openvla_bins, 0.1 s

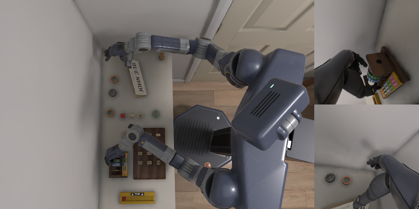R -188 -205 1260, -9 39 92, -94 -34 5, 96, tips 15 -12 123, 21 106 124, 4 106 125, -13 107 122, -28 104 102. L -213 300 1317, 1 84 55, 100 -1 0, 36, tips 15 -11 124, 15 -82 125, 6 -44 73, -10 -40 65, -22 -40 58. Base. Camera 1405, 0 -15 -99

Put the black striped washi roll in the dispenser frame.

128 128 128 128 128 128 255 128 128 128 128 128 128 128 128 128 128 128 128 128 128 128 127 123 122 137 126 127 97 128 128 128 128 128 128 128 128 128 128 128 128 128 128 128 128 128 128
